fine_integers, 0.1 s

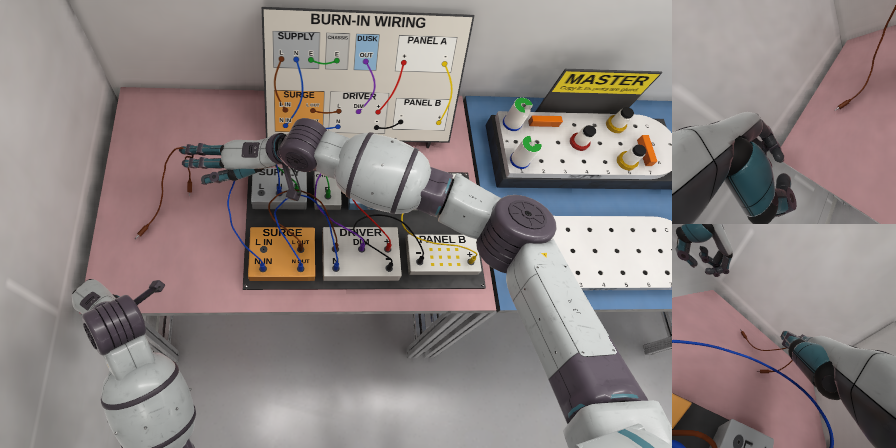R 853 173 133, 30 9 -95, 35 91 20, 35, tips 72 128 91, 37 177 120, 7 190 125. L 603 509 74, -1 0 -100, -75 -66 1, 10, tips 25 -36 133, 26 -80 135, 9 -54 93. Base. Camera 216 198 1201, 38 -18 -91, -28 -96 7
85319,17343,13300,5568,28009,2143,3511,7191,12812,9147,3748,17727,11984,673,18998,12520,60323,50894,7380,28584,-12982,-162,1007,2450,-3647,13281,2649,-7975,13518,868,-5413,9273,0,0,0

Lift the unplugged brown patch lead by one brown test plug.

86720,16084,12114,5579,27965,2147,3512,7197,12810,9146,3791,17781,11929,670,19002,12607,60326,50896,7382,28584,-12981,-161,1014,2453,-3600,13304,2649,-7986,13520,868,-5416,9319,10,-6,-3
